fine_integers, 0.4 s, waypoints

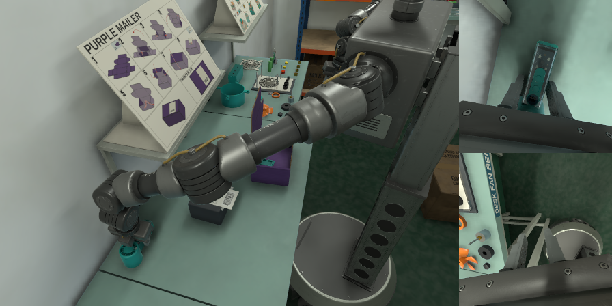R 311 -403 76, 23 5 -97, -86 -47 -22, 30. L 515 646 30, 18 -16 -97, -93 -35 -12, 39. Base. Camera -30 885 841, 44 -59 -68, -83 -55 -5
31051,-40267,7573,-25546,15246,-2565,2956,51523,64561,3021,25269,-17813,3764,3932,0,0,0

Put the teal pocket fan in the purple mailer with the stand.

31048,-40269,7568,-25545,15244,-2565,2956,51520,64561,3078,25272,-17810,3766,3632,3,0,-1
